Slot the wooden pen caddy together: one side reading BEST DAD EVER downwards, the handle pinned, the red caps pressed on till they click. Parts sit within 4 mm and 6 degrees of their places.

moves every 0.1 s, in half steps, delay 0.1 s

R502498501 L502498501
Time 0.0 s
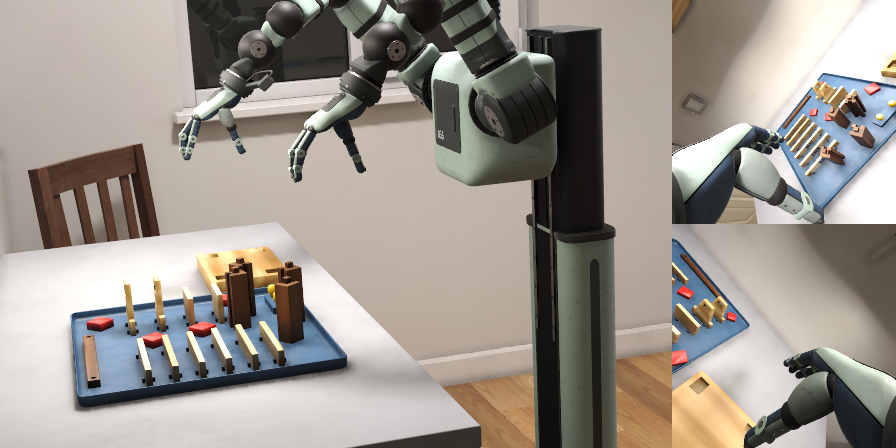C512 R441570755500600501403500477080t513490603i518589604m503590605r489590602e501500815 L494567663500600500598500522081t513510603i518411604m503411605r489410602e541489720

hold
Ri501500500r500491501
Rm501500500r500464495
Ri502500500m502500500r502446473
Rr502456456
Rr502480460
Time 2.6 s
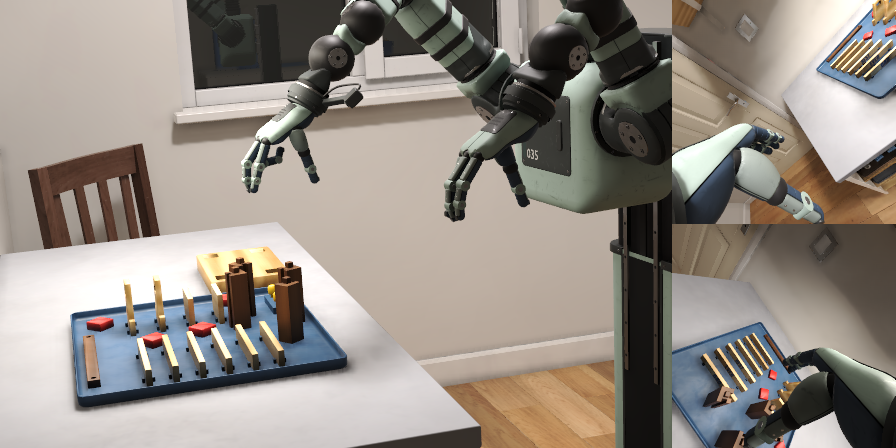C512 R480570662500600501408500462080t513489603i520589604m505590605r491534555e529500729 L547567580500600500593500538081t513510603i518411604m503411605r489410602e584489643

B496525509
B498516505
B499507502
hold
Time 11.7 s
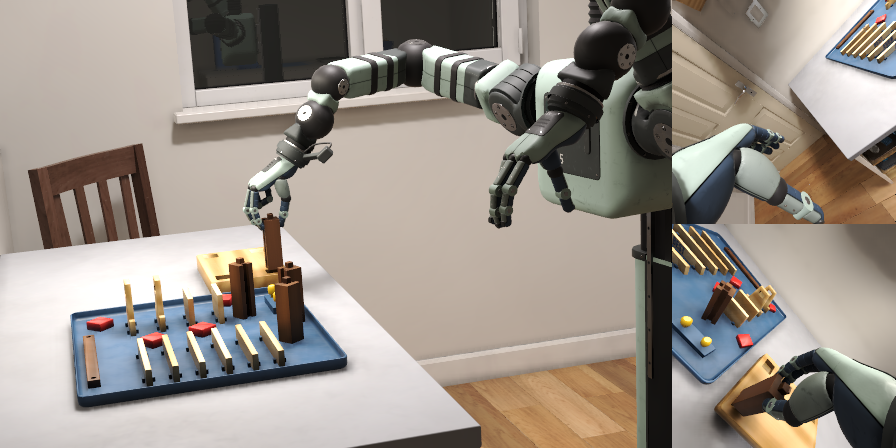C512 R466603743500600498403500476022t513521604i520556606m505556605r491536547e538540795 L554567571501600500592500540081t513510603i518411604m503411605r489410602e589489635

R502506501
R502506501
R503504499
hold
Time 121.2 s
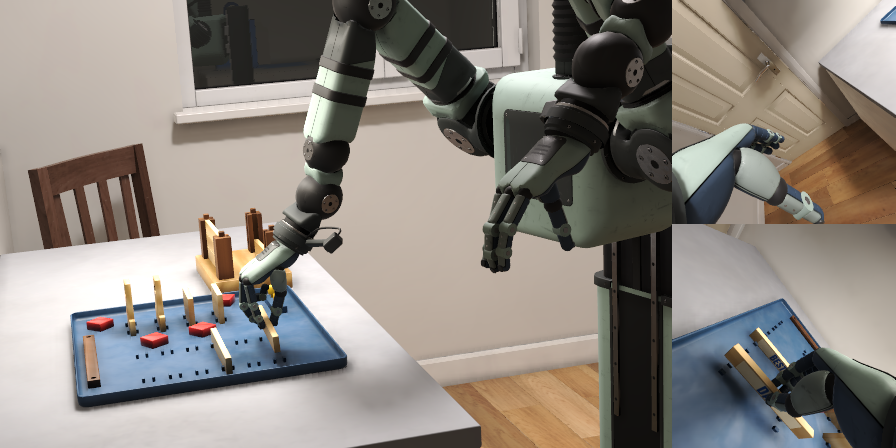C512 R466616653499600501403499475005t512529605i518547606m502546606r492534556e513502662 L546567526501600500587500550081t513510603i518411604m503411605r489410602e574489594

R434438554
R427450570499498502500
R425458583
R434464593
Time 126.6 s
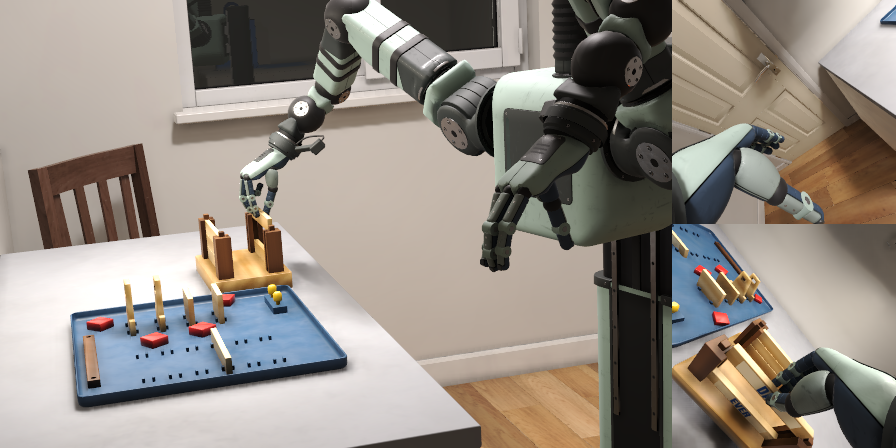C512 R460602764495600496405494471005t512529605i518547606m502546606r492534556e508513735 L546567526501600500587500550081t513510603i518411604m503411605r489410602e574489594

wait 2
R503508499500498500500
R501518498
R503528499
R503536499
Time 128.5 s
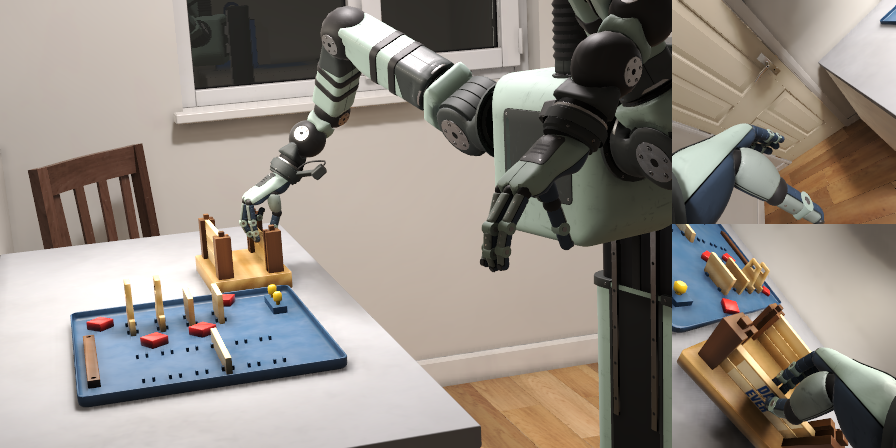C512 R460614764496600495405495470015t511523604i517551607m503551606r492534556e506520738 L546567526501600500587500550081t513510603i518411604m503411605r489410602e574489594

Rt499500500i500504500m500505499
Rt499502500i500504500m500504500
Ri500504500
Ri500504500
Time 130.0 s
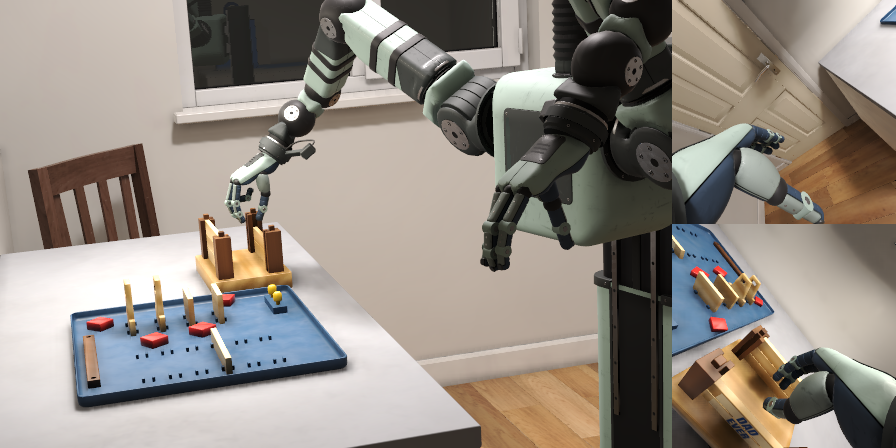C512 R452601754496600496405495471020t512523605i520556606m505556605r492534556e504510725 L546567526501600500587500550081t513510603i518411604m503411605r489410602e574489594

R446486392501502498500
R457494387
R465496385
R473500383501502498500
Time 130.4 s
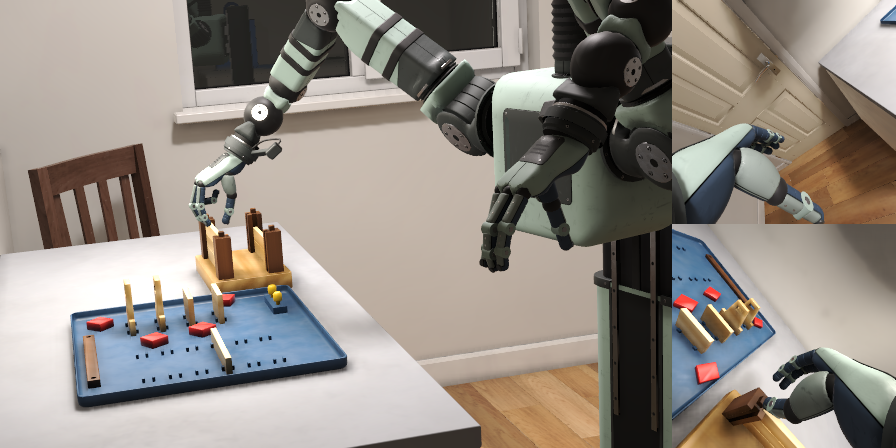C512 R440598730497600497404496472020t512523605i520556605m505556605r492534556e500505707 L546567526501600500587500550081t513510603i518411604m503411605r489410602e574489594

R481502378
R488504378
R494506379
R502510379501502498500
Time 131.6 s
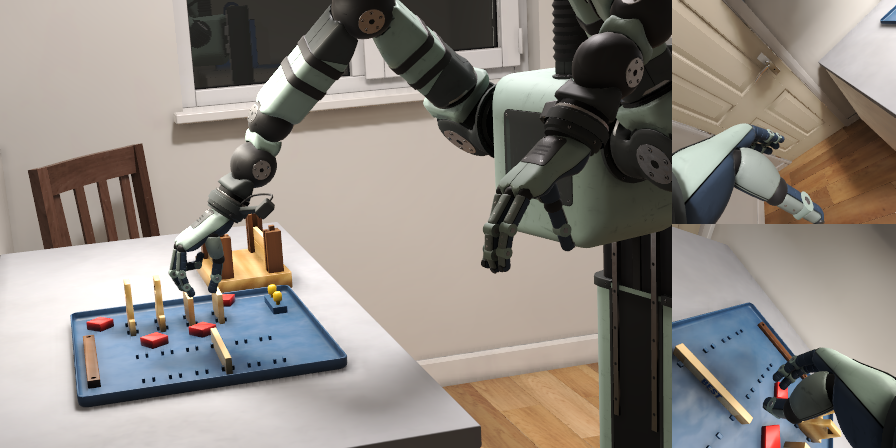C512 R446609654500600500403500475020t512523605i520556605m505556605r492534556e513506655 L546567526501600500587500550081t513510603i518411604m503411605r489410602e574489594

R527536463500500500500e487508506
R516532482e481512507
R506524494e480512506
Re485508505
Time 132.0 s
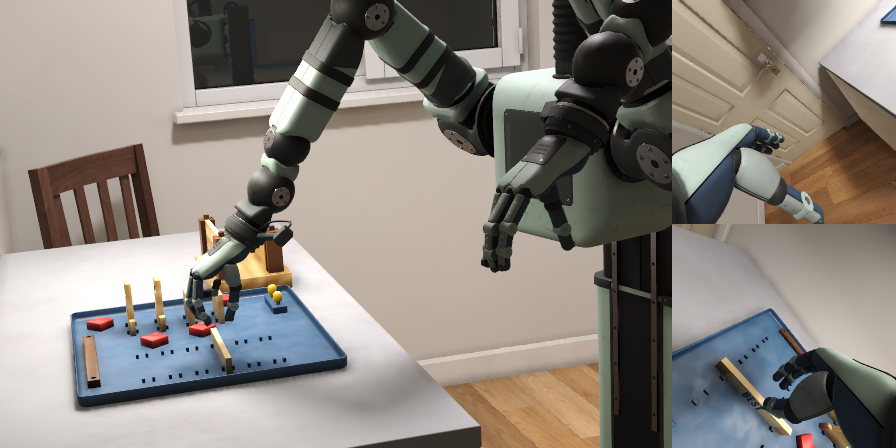C512 R450616646500600500403500475020t512523605i520556605m505556605r492534556e510508657 L546567526501600500587500550081t513510603i518411604m503411605r489410602e574489594

hold
hold
R502500501
hold
hold
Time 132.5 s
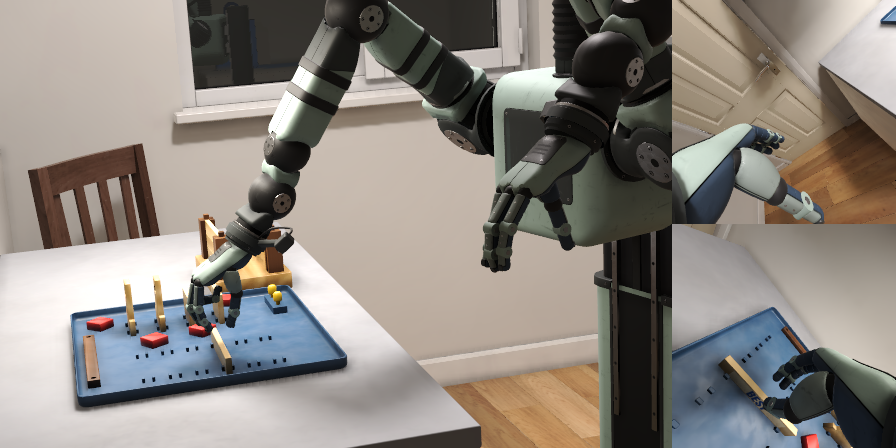C512 R450617646500600500403500475020t512523605i520556605m505556605r492534556e509509657 L546567526500600500587500550081t513510603i518411604m503411605r489410602e574489594

hold
hold
R501498503
R500500504
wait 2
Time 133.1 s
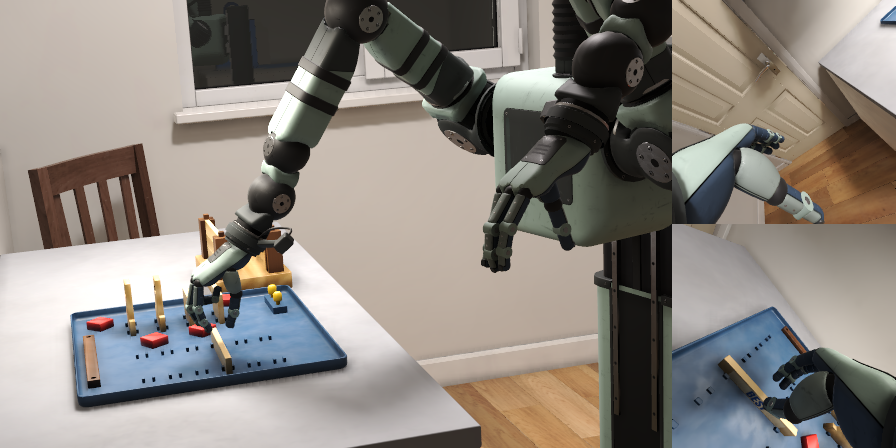C512 R450617646500600500403500475020t512523605i520556605m505556605r492534556e509509657 L546567526501600500587500550081t513510603i518411604m503411605r489410602e574489594

R502498501
hold
R501504503
R500514504502500501500
R500524504
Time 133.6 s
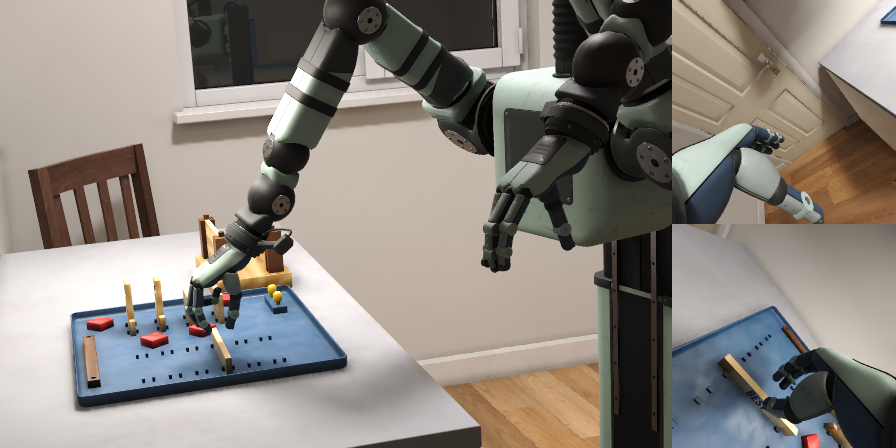C512 R450619647500600500403500475020t512523605i520556605m505556605r492534556e508510657 L546567526501600500587500550081t513510603i518411604m503411605r489410602e574489594

R501530503
R503528502499502502500
R502518501
R502508501500500500500
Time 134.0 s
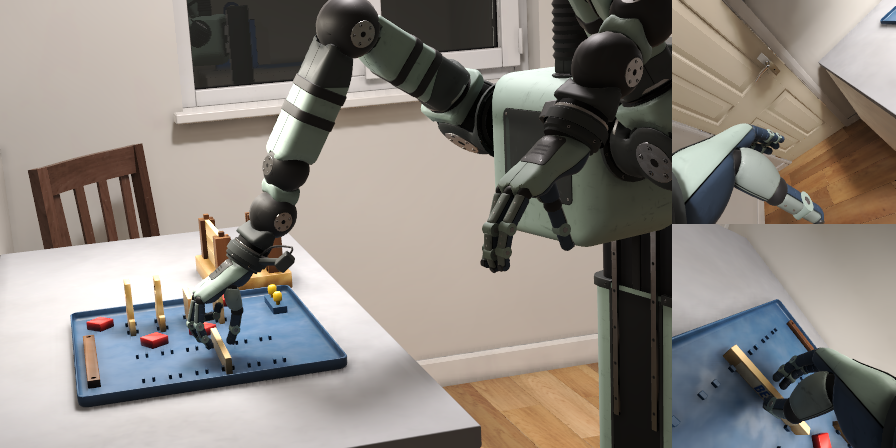C512 R450625647499600500403499476020t512523605i520556605m505556605r492534556e506514655 L546567526501600500587500550081t513510603i518411604m503411605r489410602e574489594

hold
hold
Rt501507500i497496500m498495500
Rt501510500i498496500m498495501
Ri498496500
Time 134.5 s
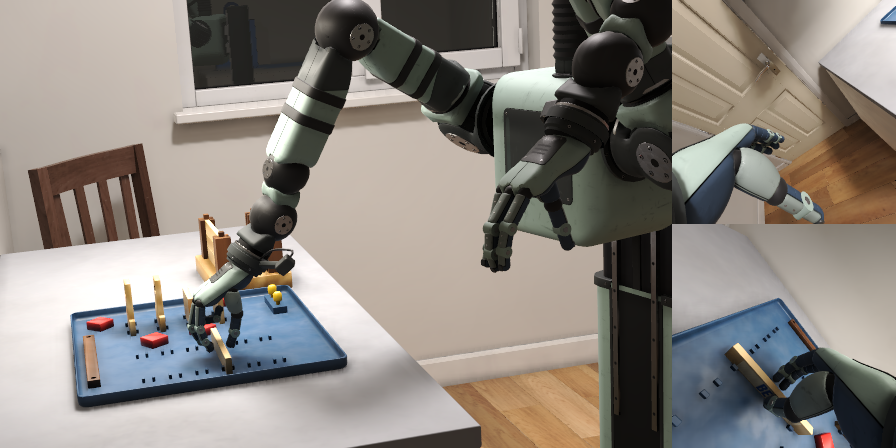C512 R450625647499600501403499476012t513528605i518553606m504552606r492534556e505514655 L546567526501600500587500550081t513510603i518411604m503411605r489410602e574489594

Ri500496500m500495500
Rt500503499i500496500m500494499
Rt500504499i500496500m500494499
Rt499505498i500496500m500493498
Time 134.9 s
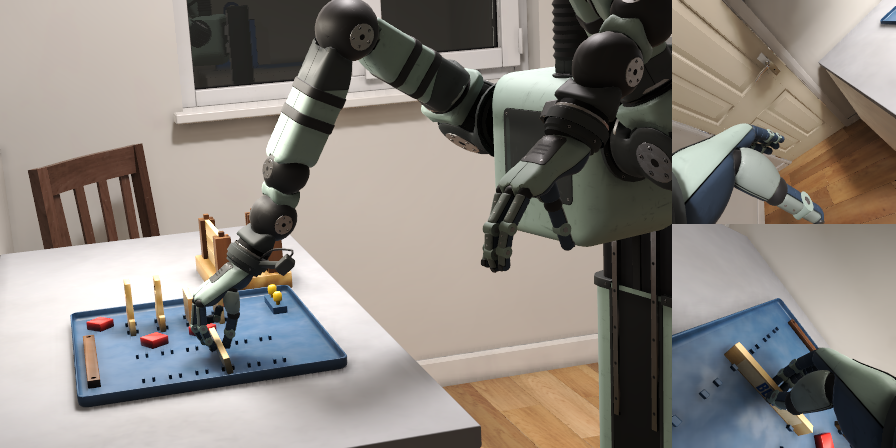C512 R450625647499600501403499476006t513530605i518549606m503549606r492534556e505514655 L546567526501600500587500550081t513510603i518411604m503411605r489410602e574489594

Rt499507497i499496499m500492497
Ri499496499m500491496
Rt499511497i499494499
Rt500515496m501491496
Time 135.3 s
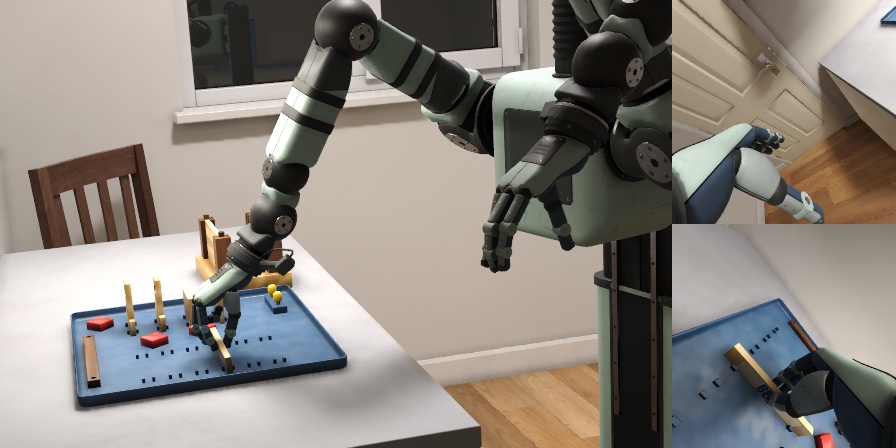C512 R450625647499600501403499476005t512529605i517547606m502547606r492534556e505514655 L546567526501600500587500550081t513510603i518411604m503411605r489410602e574489594

hold
hold
R502488501t499506498i501504500m502498498
R501474503t499508497
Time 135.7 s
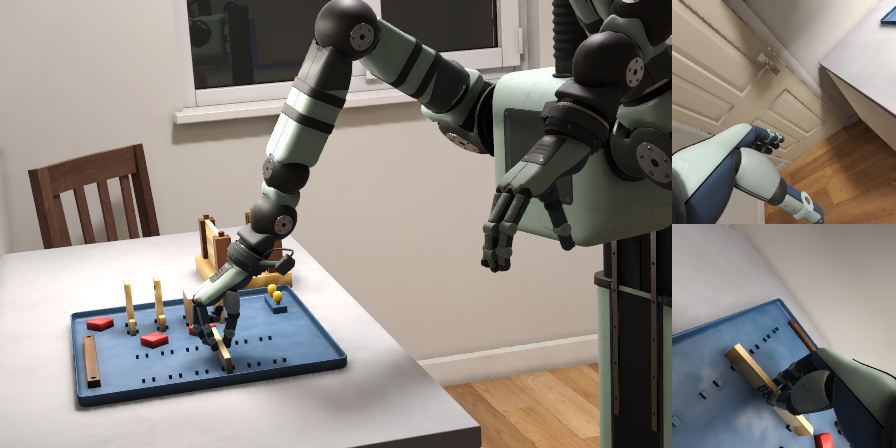C512 R450624647499600501403499476005t512530605i517548607m503547606r492534556e506514656 L546567526501600500587500550081t513510603i518411604m503411605r489410602e574489594

R496454510t500510496m502497498
R489438522t500511495m501493496
R475432545t499511495i501501500m500491496
R463434569499500502500i501501500m499491496
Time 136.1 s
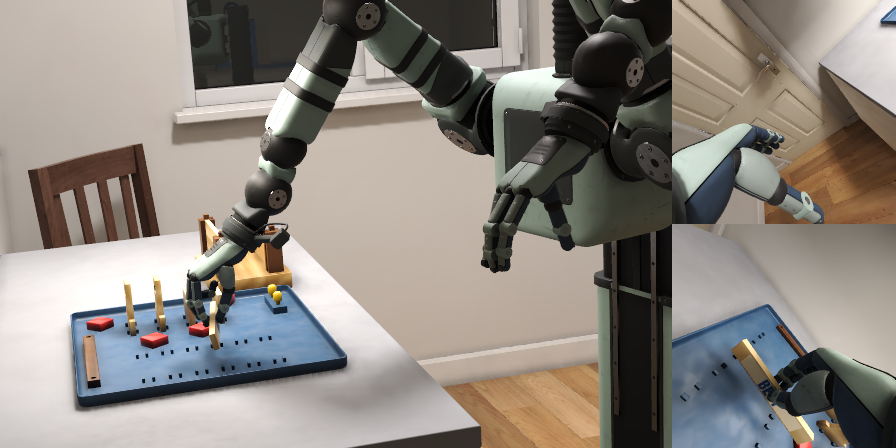C512 R447612652499600501403499476005t513533604i519553607m505549606r492534556e509505662 L546567526500600500587500550081t513510603i518411604m503411605r489410602e574489594

R458444587
R459454597499498502500
R465462603
R473468610499500502500
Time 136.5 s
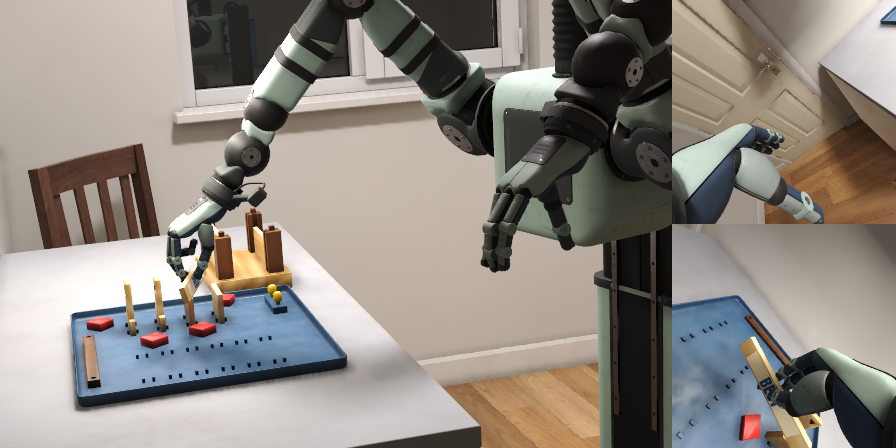C512 R438602673498600500403498475005t513534603i519555607m503549606r492534556e507499679 L546567526501600500587500550081t513510603i518411604m503411605r489410602e574489594

R481472611501500503500
R489474610
R494476613499500502500
R501480613499498502500
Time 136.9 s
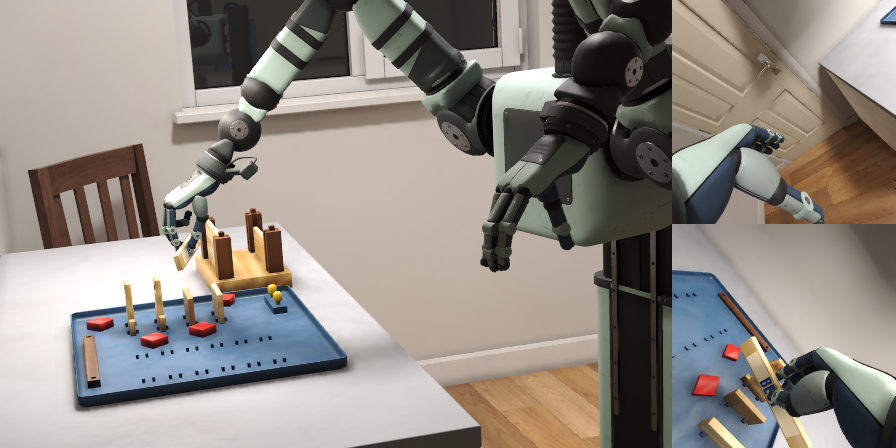C512 R435597697497600499403497475005t513534603i519555607m503548606r492534556e506498696 L546567526501600500587500550081t513510603i518411604m503411605r489410602e574489594

R508484613
R514484614501500503500
R523486612
R529488609499500502500e512510557
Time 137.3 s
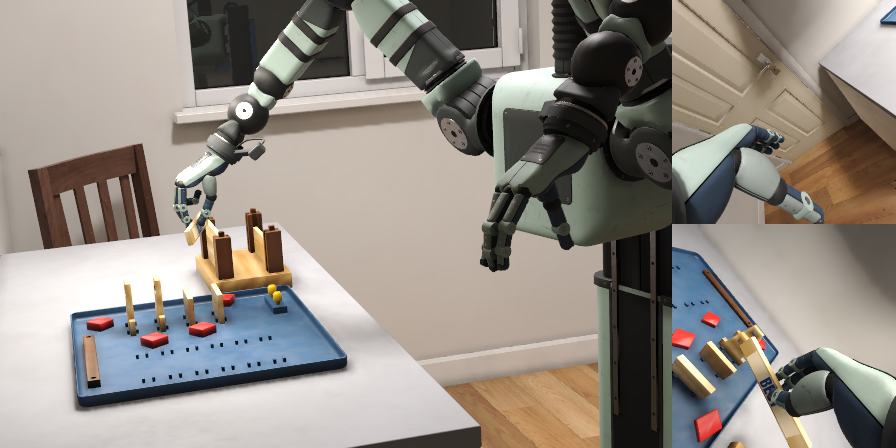C512 R438594723496600499404496474005t513534603i519555607m503548606r492534556e509498713 L546567526501600500587500550081t513510603i518411604m503411605r489410602e574489594

R536490606e503516542
R542492603e495518532
R549494600499500502500e492522533
R553498593499498502500e495524539
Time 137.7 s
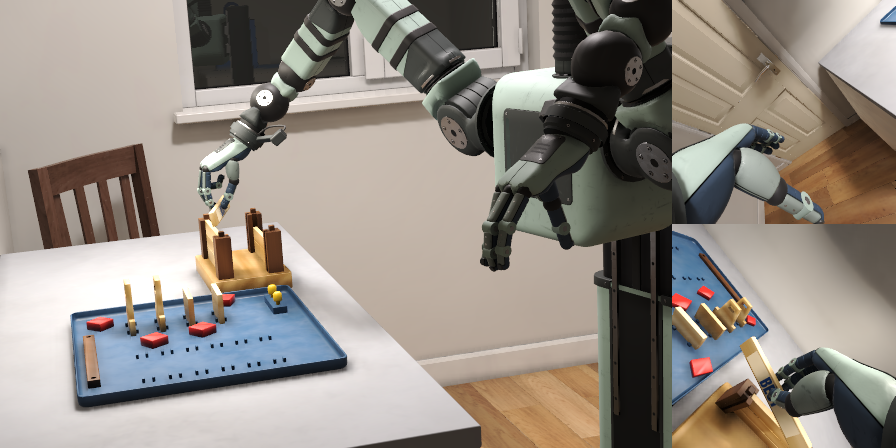C512 R447593746495600498404495474005t513534603i519555607m503548606r492534556e509502721 L546567526501600500587500550081t513510603i518411604m503411605r489410602e574489594

R555502583e496526537
R553506567e500524535
R544514551501500503500e496526530
R535518535e491526523
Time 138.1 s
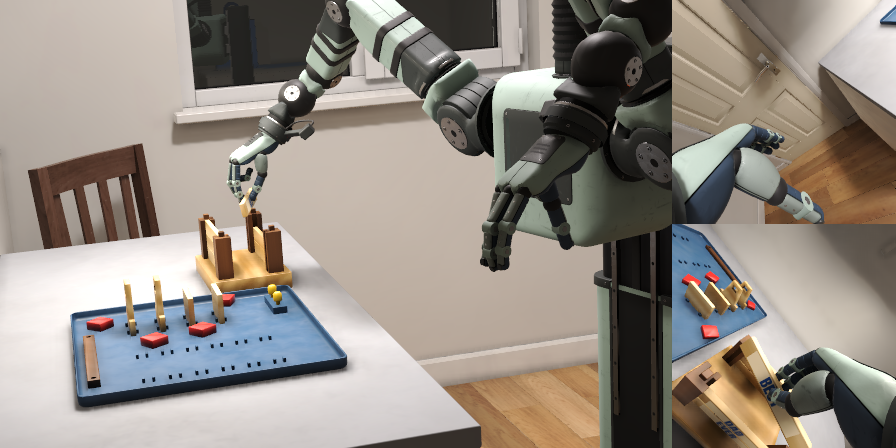C512 R458595762494600498404493473005t513534603i519555607m503548606r492534556e509508729 L546567526501600500587500550081t513510603i518411604m503411605r489410602e574489594

R522520518500500500500e491522515
R509518505
R503510499
hold
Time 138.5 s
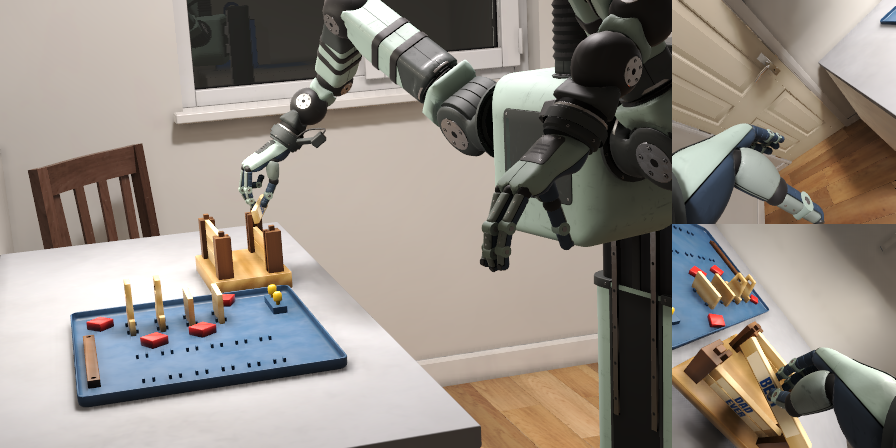C512 R460599764494600497404494473005t513534603i519555607m503548606r492534556e507511732 L546567526501600500587500550081t513510603i518411604m503411605r489410602e574489594

hold
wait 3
R504498498
hold
hold
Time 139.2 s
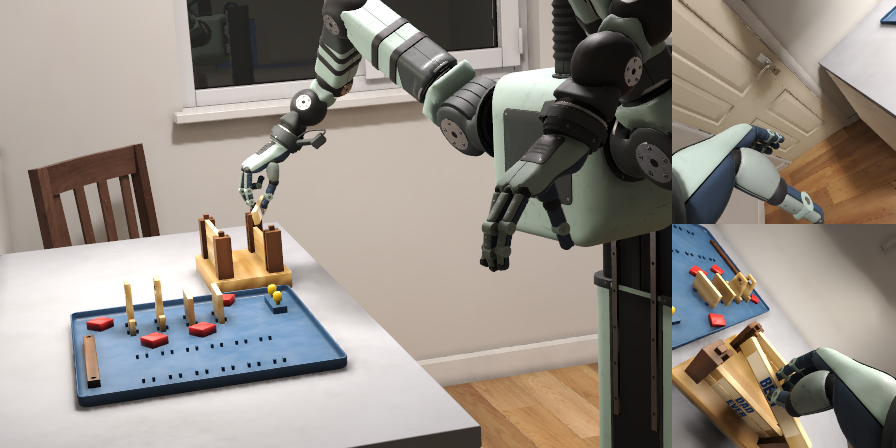C512 R461599764494600498404494473005t513534603i519555607m503548606r492534556e507511731 L546567526501600500587500550081t513510603i518411604m503411605r489410602e574489594

R503496499
hold
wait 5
R503488499
R503480499501496503500
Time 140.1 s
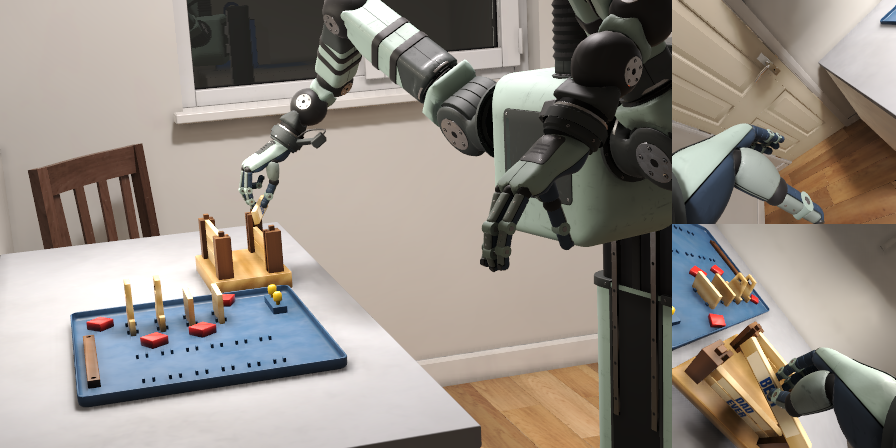C512 R461598764494600498404494473005t513534603i519555607m503548606r492534556e508510731 L546567526501600500587500550081t513510603i518411604m503411605r489410602e574489594

R503482499501488506500
R503490499503480511500
R504498500502476515500
R506504501502474515500
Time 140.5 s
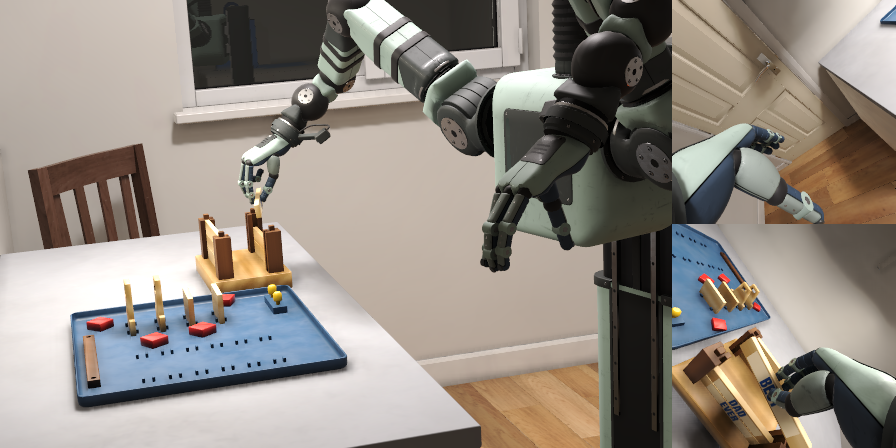C512 R460596764487599498409487460005t513534603i519555607m503548606r492534556e510512735 L546567526501600500587500550081t513510603i518411604m503411605r489410602e574489594

R504508500502476513500
R504512500501482510500
R504514498500490507500
R504514498
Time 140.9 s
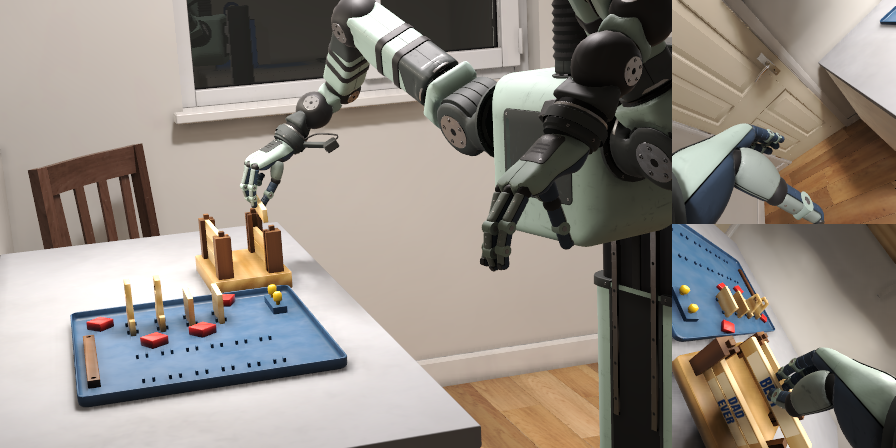C512 R460599764479598496417481448005t513534603i519555607m503548606r492534556e511516740 L546567526501600500587500550081t513510603i518411604m503411605r489410602e574489594

hold
R503500499
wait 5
R503498499
hold
R503500499
R506504499500502500500
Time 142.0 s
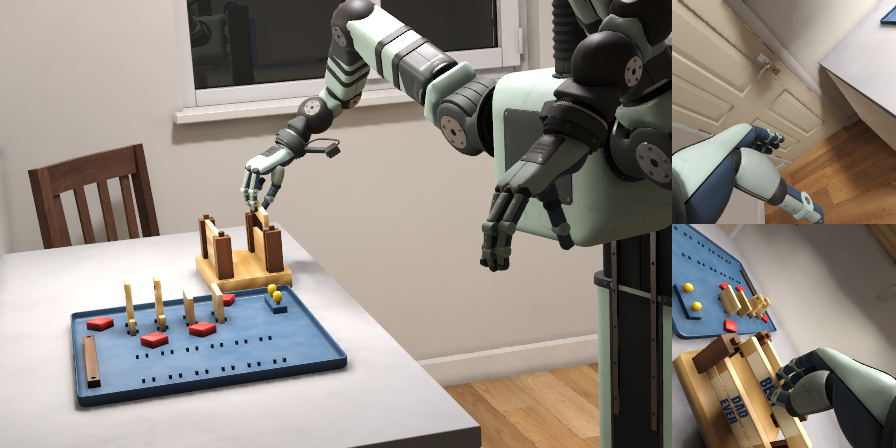C512 R461600764479598496417480448005t513534603i519555607m503548606r492534556e511517741 L546567526501600500587500550081t513510603i518411604m503411605r489410602e574489594

R507506500
R504506500
R503506499499500502500
R499506497
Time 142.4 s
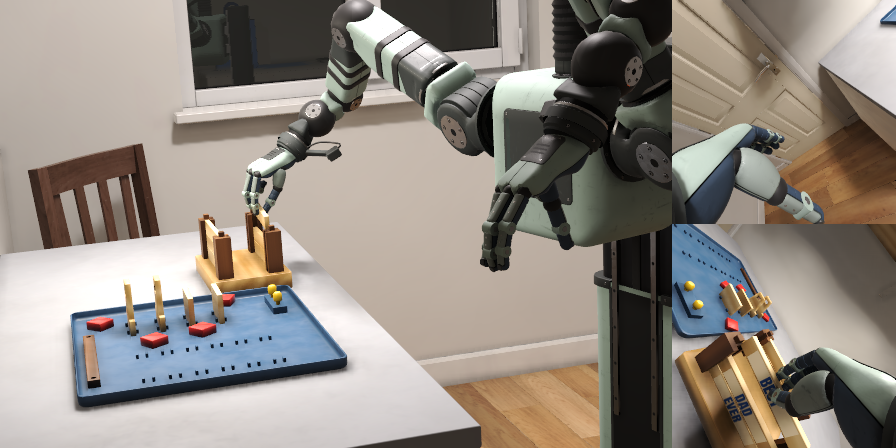C512 R461602764479598496417480449005t513534603i519555607m503548606r492534556e511518741 L546567526501600500587500550081t513510603i518411604m503411605r489410602e574489594

R499506497
R503506499
R503508499
R502508501t496497502i500499499
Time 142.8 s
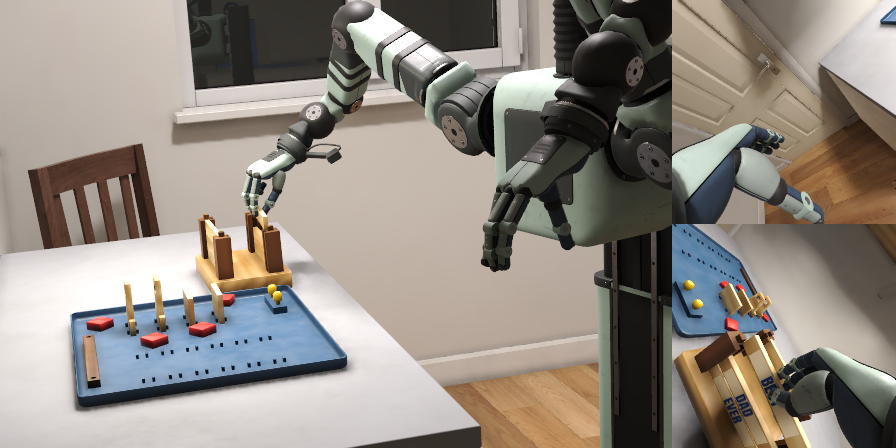C512 R461602764478598496417479449004t513535603i519555607m503549606r492534556e510518742 L546567526501600500587500550081t513510603i518411604m503411605r489410602e574489594

R502508501t496499502i501500500
Rt496502501i501501500
Rt497505500i501502500
Rt498508498
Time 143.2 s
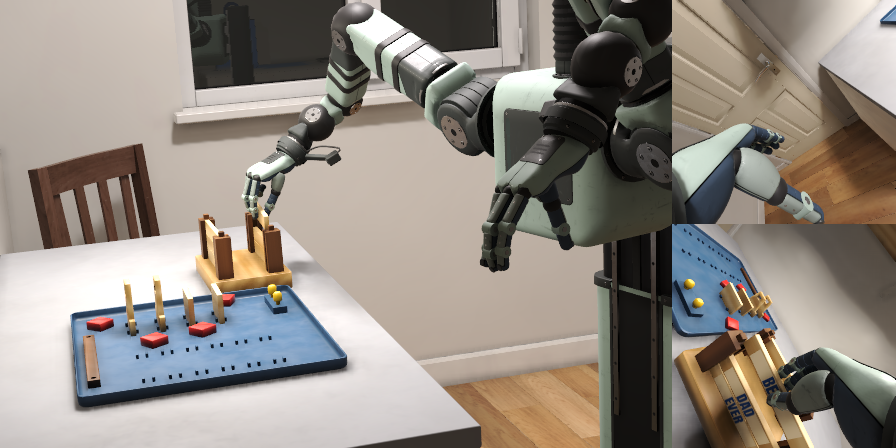C512 R460603764478598496417479449008t510530606i520556607m503546605r492534556e510519742 L546567526501600500587500550081t513510603i518411604m503411605r489410602e574489594

Rt499510497
hold
hold
hold
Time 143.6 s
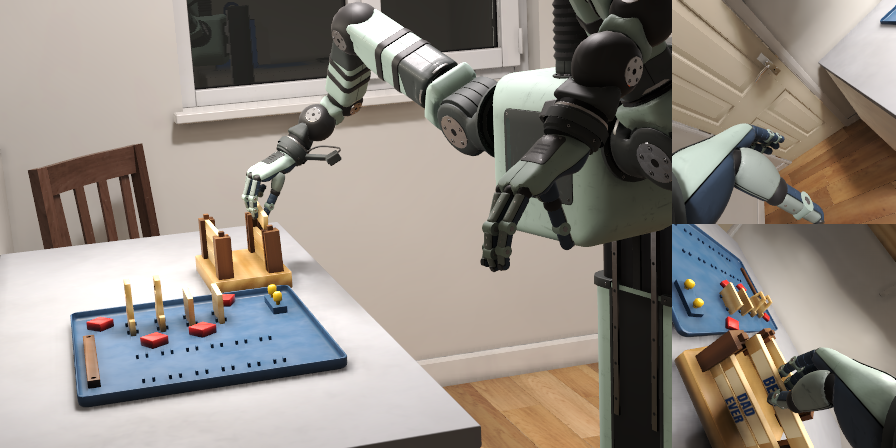C512 R461603764479598496417480449008t511531606i521557607m503547605r492534556e510519742 L546567526501600500587500550081t513510603i518411604m503411605r489410602e574489594

hold
hold
R503494499
R503488499
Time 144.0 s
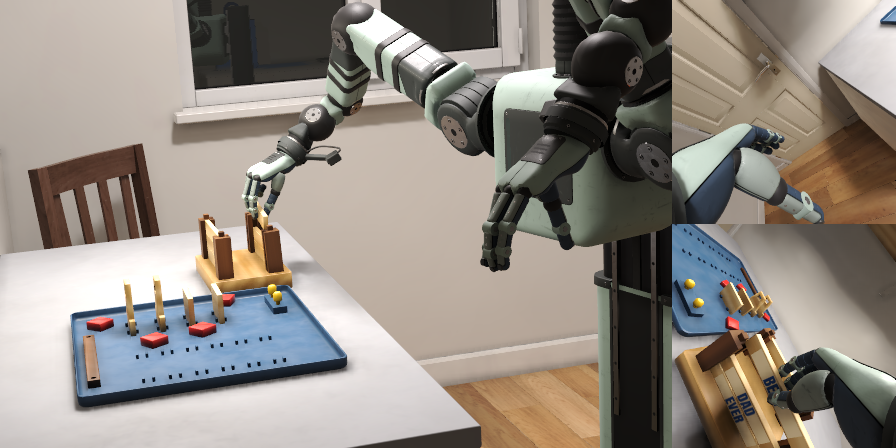C512 R461603764479598496417480449008t511531606i521557607m503547605r492534556e510519742 L546567526501600500587500550081t513510603i518411604m503411605r489410602e574489594

R503488499
R503490499
hold
hold
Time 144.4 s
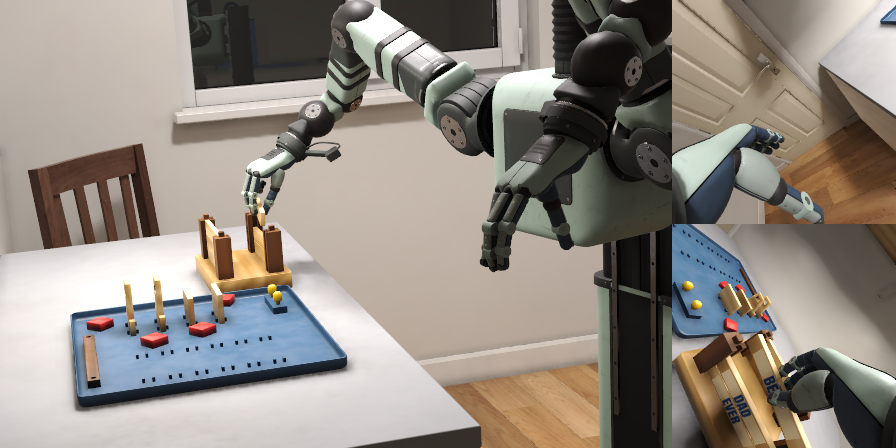C512 R461601764479598496417480449008t511531606i521557607m503547605r492534556e511518741 L546567526501600500587500550081t513510603i518411604m503411605r489410602e574489594

hold
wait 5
R504498500502498497500
R506498499504494493500
R504498498508492491500
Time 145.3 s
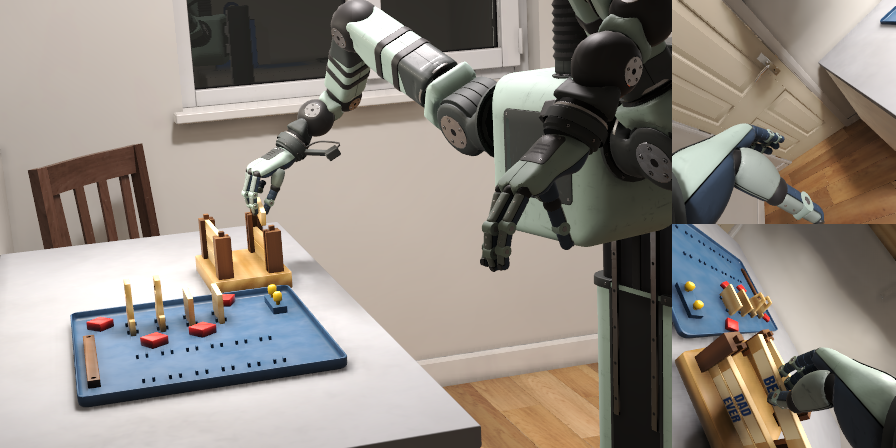C512 R461601764481598497417483447008t511531606i521557607m503547605r492534556e510517741 L546567526501600500587500550081t513510603i518411604m503411605r489410602e574489594

R503498499508492491500
R504498500505494491500
R504498500504496493500
R504498500505496496500
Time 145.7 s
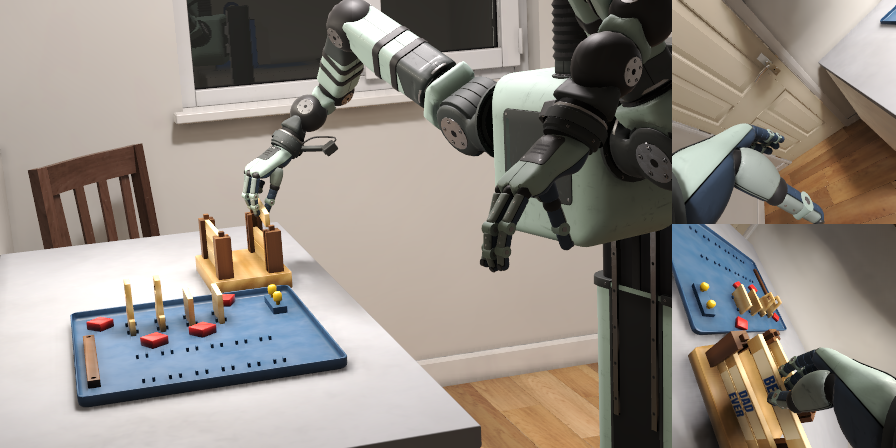C512 R461601764488599501419491442008t511531606i521557607m503547605r492534556e508517738 L546567526501600500587500550081t513510603i518411604m503411605r489410602e574489594

hold
R503496499501498498500
hold
hold
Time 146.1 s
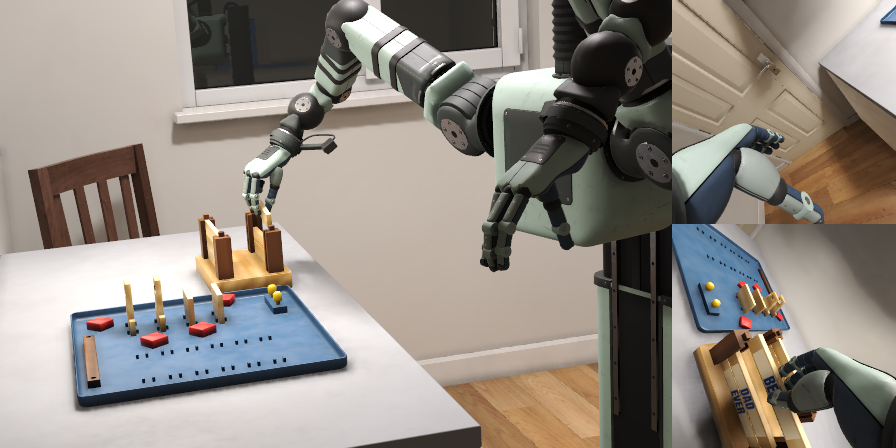C512 R462601764490599502420493441008t511531606i521557607m503547605r492534556e508517738 L546567526501600500587500550081t513510603i518411604m503411605r489410602e574489594

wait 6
R503500499497500505500
R503502499498498508500
R504502500
R503504499499500502500
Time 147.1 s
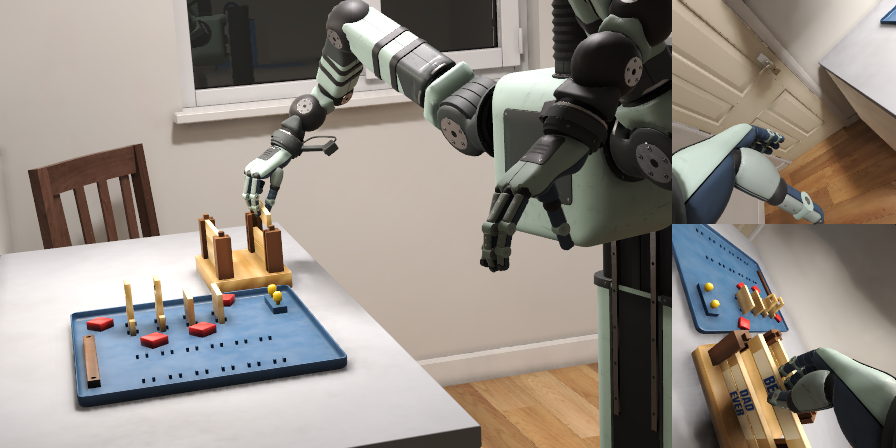C512 R462601764486599501421489440008t511531606i521557607m503547605r492534556e509518739 L546567526501600500587500550081t513510603i518411604m503411605r489410602e574489594

R501504498
R498504499
R500504500
R503504499
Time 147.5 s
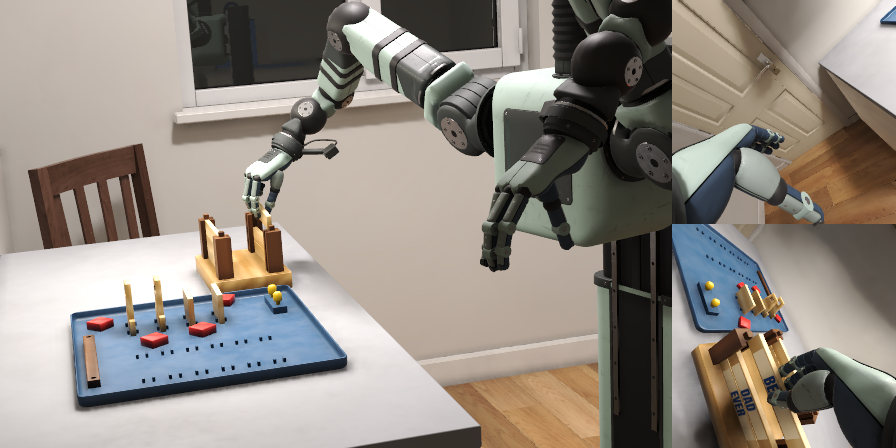C512 R461603764486599500421489440008t511532606i521557607m503547605r492534556e509519740 L546567526501600500587500550081t513510603i518411604m503411605r489410602e574489594

R504504500
hold
R503504499
hold
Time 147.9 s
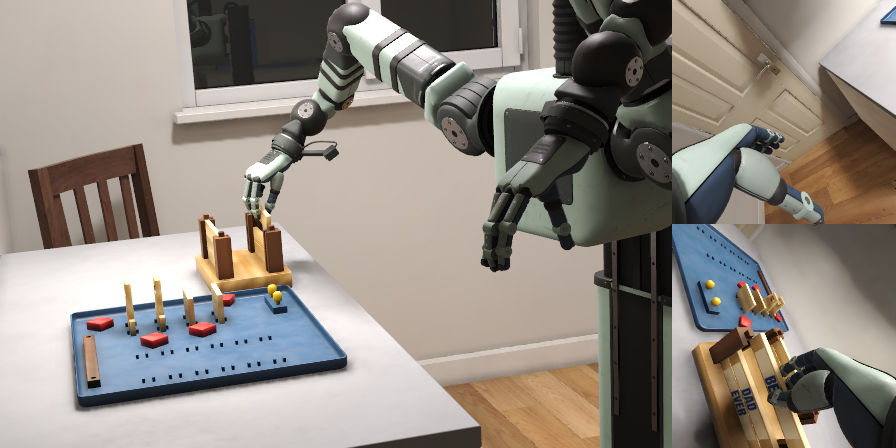C512 R461603764486599500421489440007t511532605i521557607m503547605r492534556e508519740 L546567526501600500587500550081t513510603i518411604m503411605r489410602e574489594

hold
hold
hold
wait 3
R503496499
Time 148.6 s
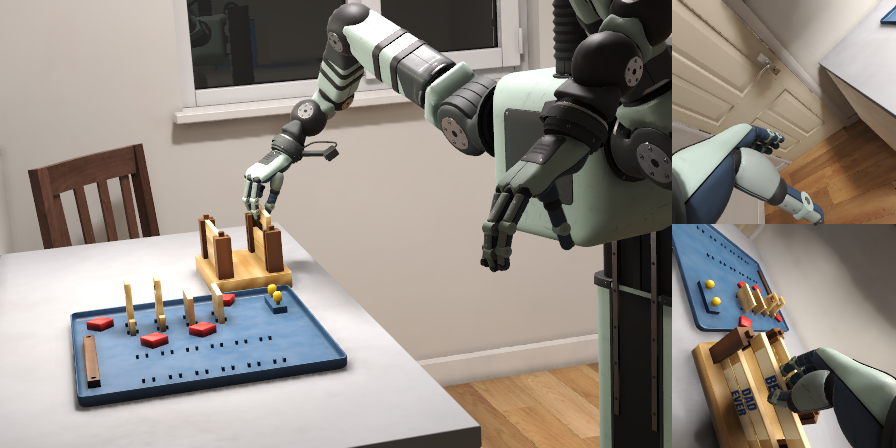C512 R461603764486599500421489440007t511532605i521557607m503547605r492534556e508519740 L546567526501600500587500550081t513510603i518411604m503411605r489410602e574489594

R503490499
R503488499
R503490499
hold
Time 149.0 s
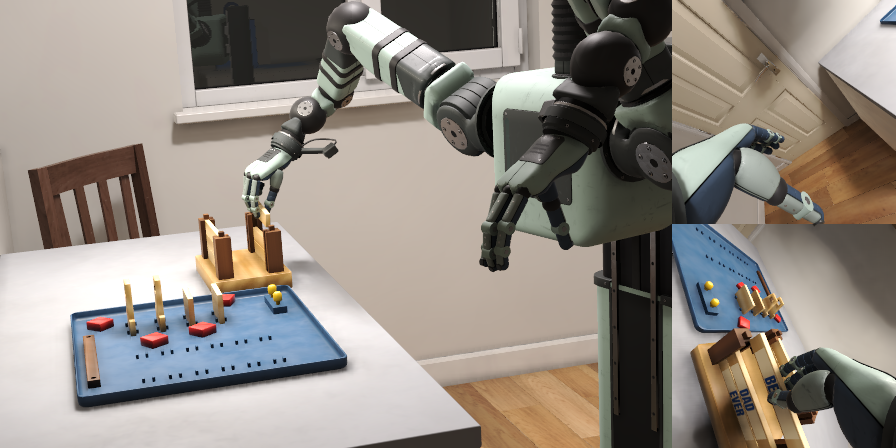C512 R461602764486599500421489440007t511532605i521557607m503547605r492534556e509518740 L546567526501600500587500550081t513510603i518411604m503411605r489410602e574489594

hold
hold
R503498499
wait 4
R504496500505498496500
R504496500509496494500
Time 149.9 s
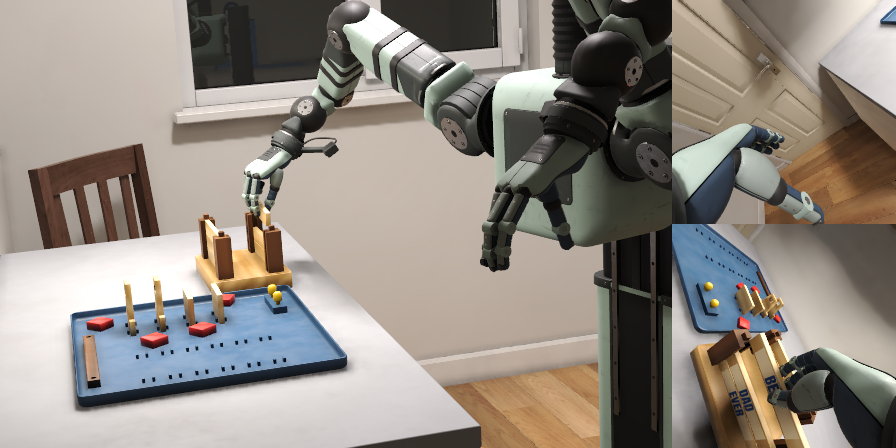C512 R461602764486599501421489440007t511532605i521557607m503547605r492534556e508518739 L546567526501600500587500550081t513510603i518411604m503411605r489410602e574489594

R504500498506496494500
R504504498
R500504500
R500504500
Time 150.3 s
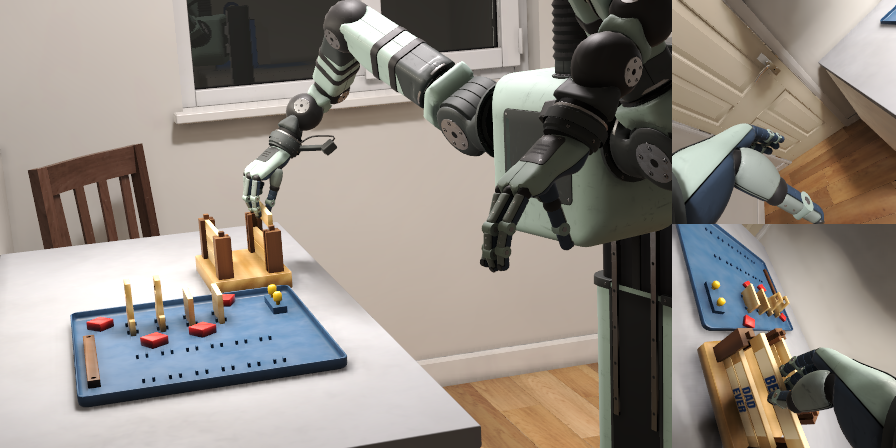C512 R462602764490599504422494438007t511532605i521557607m503547605r492534556e507518738 L546567526501600500587500550081t513510603i518411604m503411605r489410602e574489594

R501504498
R503504499
R504502500
R503502499
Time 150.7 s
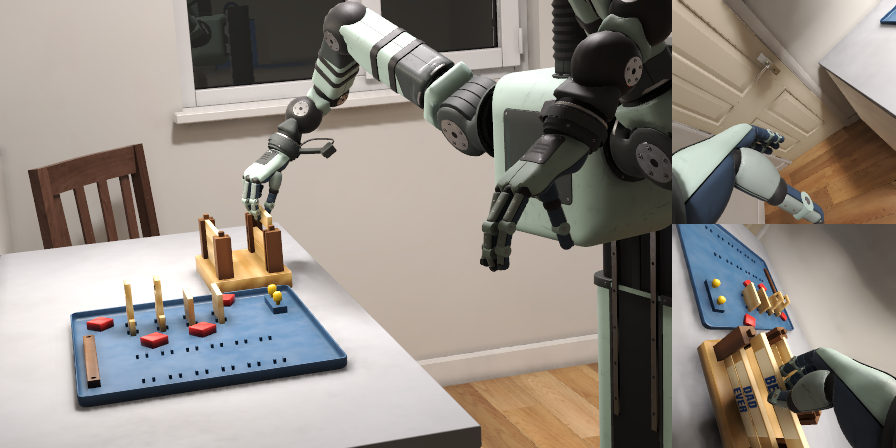C512 R461603764490599504422494438007t511532605i521557607m503547605r492534556e507518738 L546567526501600500587500550081t513510603i518411604m503411605r489410602e574489594

R503500499
hold
hold
hold
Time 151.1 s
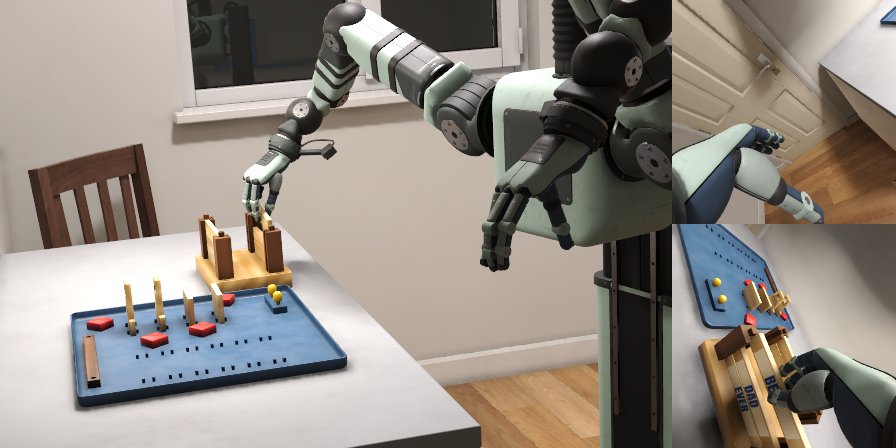C512 R461604764490599504422494438007t511532605i521557607m503547605r492534556e507519738 L546567526501600500587500550081t513510603i518411604m503411605r489410602e574489594

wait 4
R503492499
R503484499
R503486499
R503492499
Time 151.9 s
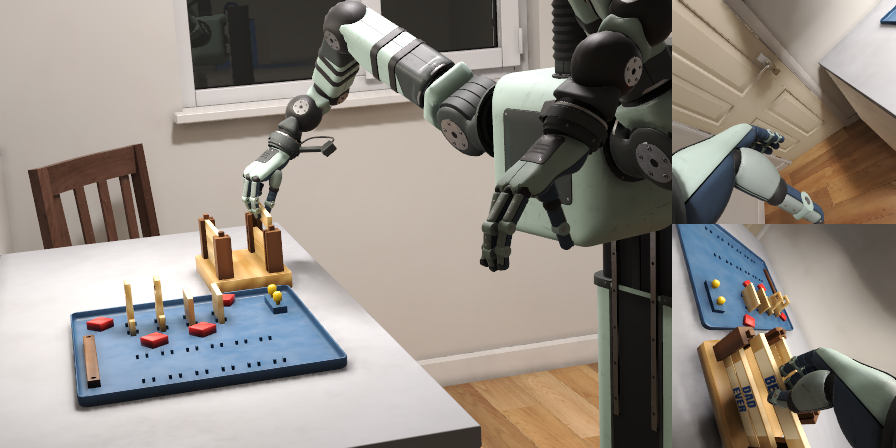C512 R461602764490599504422494438007t511532605i521557607m503547605r492534556e507518738 L546567526501600500587500550081t513510603i518411604m503411605r489410602e574489594

R503494499
hold
hold
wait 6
R501500498496496500500
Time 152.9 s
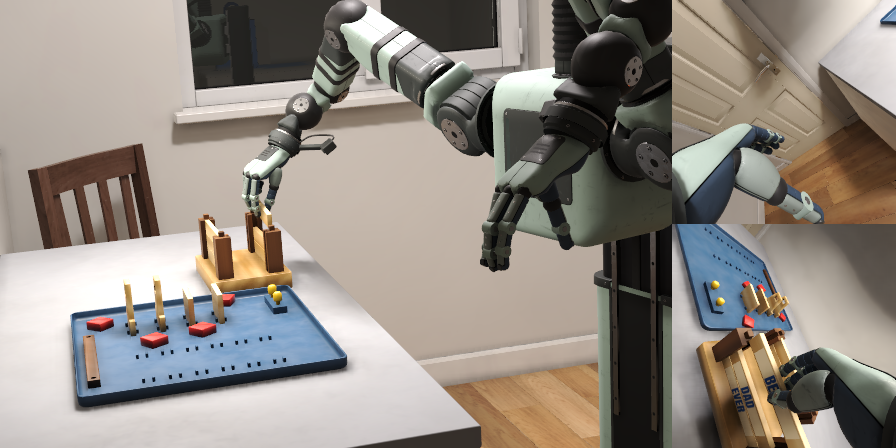C512 R461601764490599504422494438007t511532605i521557607m503547605r492534556e508517738 L546567526501600500587500550081t513510603i518411604m503411605r489410602e574489594

R500502500492494498500
R502504501495496497500
R502504501
R501504498
